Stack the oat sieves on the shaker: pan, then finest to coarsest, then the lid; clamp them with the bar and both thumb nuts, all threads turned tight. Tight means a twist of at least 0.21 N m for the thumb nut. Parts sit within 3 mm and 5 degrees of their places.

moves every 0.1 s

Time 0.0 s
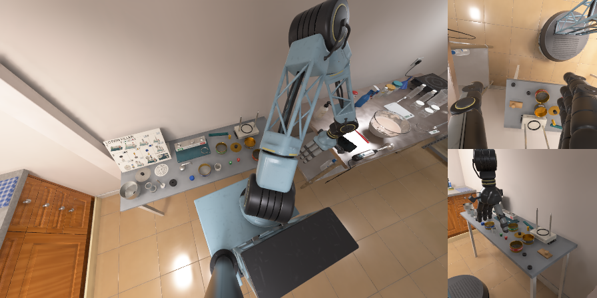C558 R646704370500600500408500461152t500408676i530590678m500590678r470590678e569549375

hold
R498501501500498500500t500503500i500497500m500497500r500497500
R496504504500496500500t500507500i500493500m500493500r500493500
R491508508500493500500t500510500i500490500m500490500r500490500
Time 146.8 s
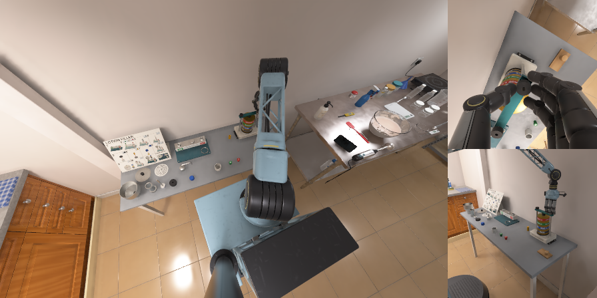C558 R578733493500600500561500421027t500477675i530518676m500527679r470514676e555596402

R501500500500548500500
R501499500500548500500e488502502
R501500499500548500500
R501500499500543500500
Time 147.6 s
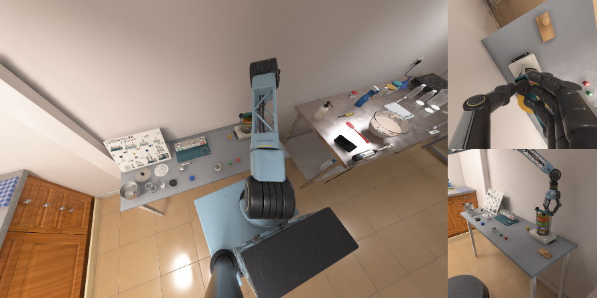C558 R579733493500600499481499402027t500476676i530518676m500526679r470514676e547599403

hold
Rt500506498m500491497
R500499499501497500500t500502499m500497499e495500501
R499499499501489500500t500499500i500501500m500501500e494500501
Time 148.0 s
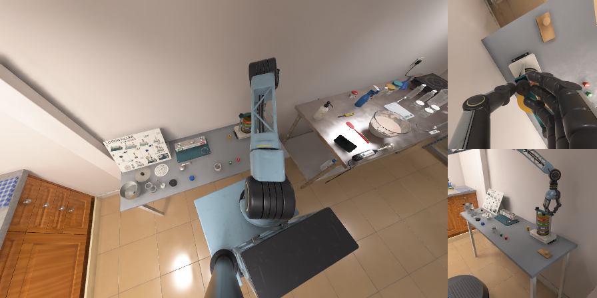C558 R579733493500600500485500401028t500475676i530518676m500527679r470514676e546599403

R499499499500478500500r500501500
R499498499500466500500i500502500m500501500r500502500
R500498499500457500500t500499500i500502500m500501500
R500499499500453500500t500497500i500504500m500504500r500504500
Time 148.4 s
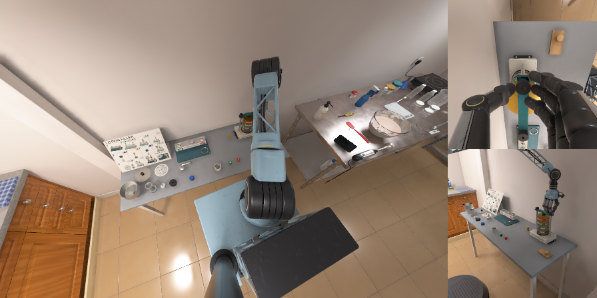C558 R578733493500600500536500407031t500474676i530520676m500528679r470515676e548597403

R499500499500453500500t500493500i500507501m500505500r500510501
R500500499500453500500i500508501m500503499r500512501
R500499499500452500500t500496500m500500499r500510501
R501499500501452500500i500504501m500498499r500506501
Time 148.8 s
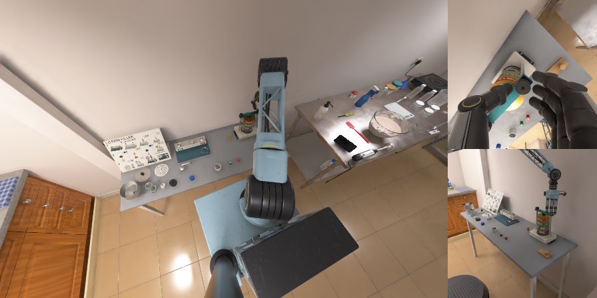C558 R578733493500600499587500451040t500468676i530527677m500531678r470527677e554596402

R500499500501451500500r500503501
R500500500500451500500
R500500500500450500500r500501500e521500496
R500500500500450500500i500501500
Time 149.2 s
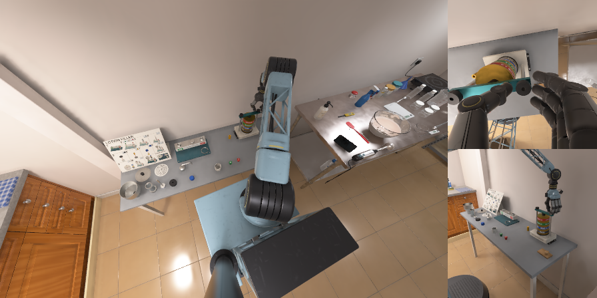C558 R579733493500600500598500521039t500468676i530529678m500530678r470529678e562595401

R501499499500450500500
R499500499500451500500
R500500500500452500500
R500500500500453500500
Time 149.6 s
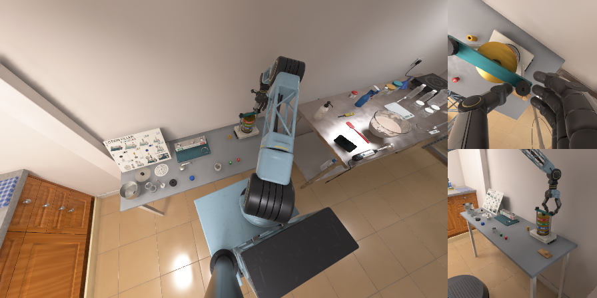C558 R579732493500600500560500580039t500468676i530529678m500530678r470529678e568595399

R501500500500453500500
R499500500500453500500
R500500500500453500500e519505496
R500500499500453500500
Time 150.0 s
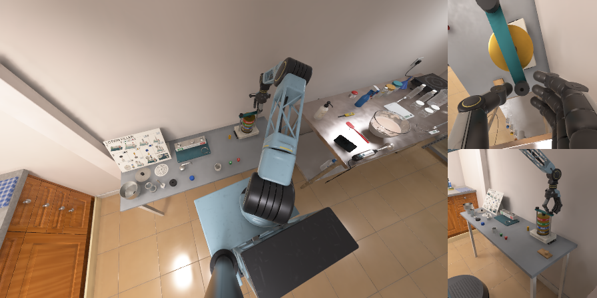C558 R579733493500600500496500600039t500468676i530529678m500530678r470529678e575597398

R501500499500453500500
R500500500500452500500
R499500500500452500500
R500500500500453500500
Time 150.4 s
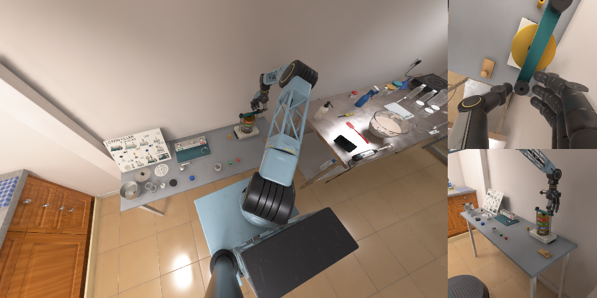C558 R579733493500600500433500574039t500468676i530529678m500530678r470529678e582599396

R500499500500453500500
R500500500500453500500e515509496
R500500500500454500500
R500500499500454500500
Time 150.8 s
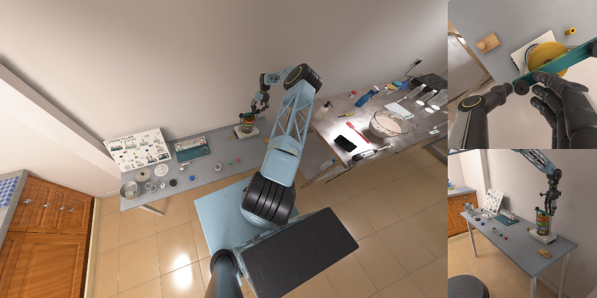C558 R579733493500600500401500515039t500468676i530529678m500530678r470529678e587602395

R500499500500455500500
R499500500500455500500
R500500500500455499500e512509496
R500500500500455499500
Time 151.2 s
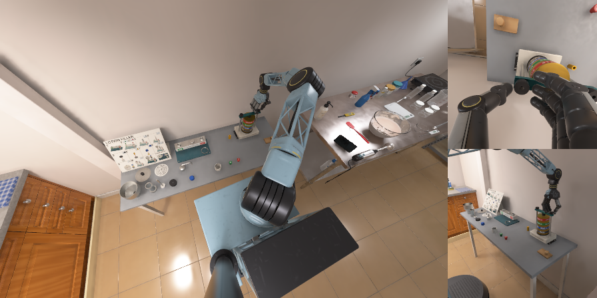C558 R578733493500600500413500451039t500468676i530529678m500530678r470529678e592605393

R500500500500455500500
R500501499500455500500
R500501500500455500500e512511495
R500501500500455500500e520521492
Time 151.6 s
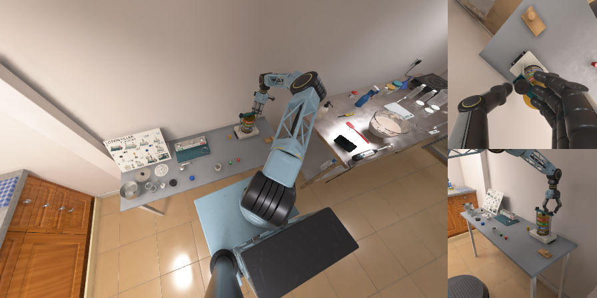C558 R579733493500600500461500408039t500468676i530529678m500530678r470529678e596609392

R501501499500459500500e525529490
R500501500500475500500
R500500500500491500500
hold
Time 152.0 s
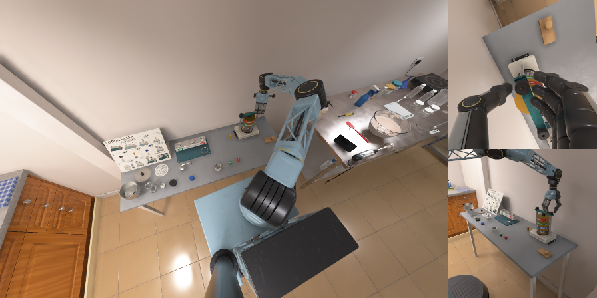C558 R579733493500600500491500400039t500468676i530529678m500530678r470529678e602616390

hold
hold
hold
R499500500t500504500i500497500m500496500r500497500
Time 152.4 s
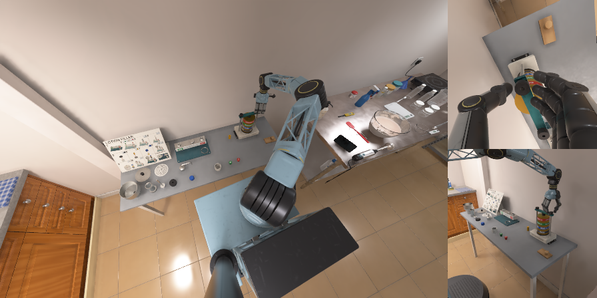C558 R579733493500600500490500400038t500468676i530529678m500530678r470529678e602616390

Rt500505500i500495500m500493500r500496500
R500500500500501500500t500505500m500495500r500496500
Rt500505500i500496500m500495500r500496500
Rt500501500i500496500m500501500r500496500
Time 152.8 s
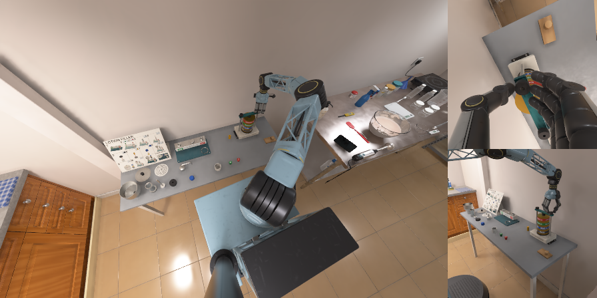C558 R579733493500600500490500401029t500473676i530524678m500525678r470524678e602616390

R500500500500502500500i500496500r500496500
R500500500500511500500t500503499i500499500m500498499r500501500
R500500500500522500500t500508498i500499500m500495499r500499500
R500500500500533500500t500512496i500497498m500493498r500497498e488485505
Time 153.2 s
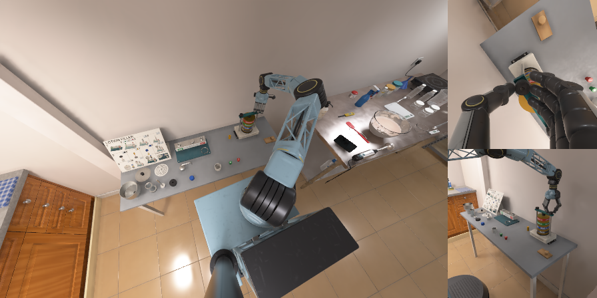C558 R579733493500600500468500405028t500474676i530522678m500525678r470523678e601616390

R501500500500541500500t500512496m500493498e483479506
R501499500500545500500i500496499m500492498r500496499
R501499499500545500500i500498500
R501499499500545500500
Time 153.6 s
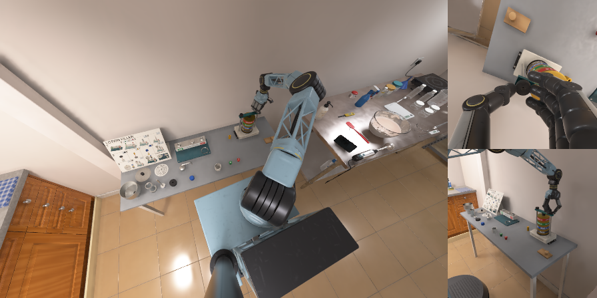C558 R579733493500600500418500443026t500476675i530518676m500526678r470519676e595609392

R501499499500545500500m500491498
R500499499500546500500i500499500m500490498r500499500
R500499498500545500500
R500500498500545500500
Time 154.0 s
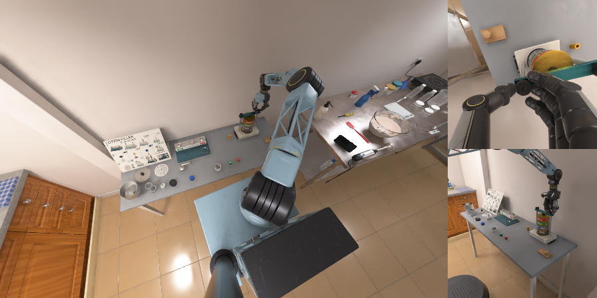C558 R579733493500600500400500505026t500477675i530517676m500526679r470518676e591605394

R499499498500545500500e491491502
R499499499500545500500
R499500499500545500500
R499500499500546500500m500488497
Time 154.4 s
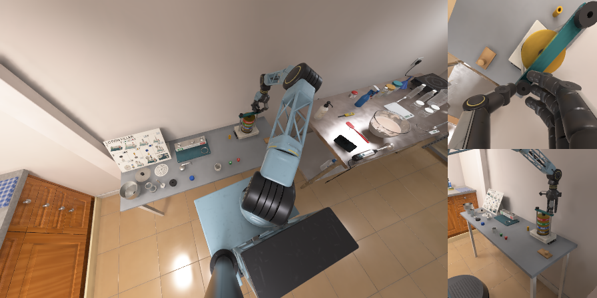C558 R579733492500600500424500565026t500477675i530517676m500526679r470518676e586602395

R498500499500546500500
R498500499500547500500e489494503
R498500500499547500500
R499500500499547500500
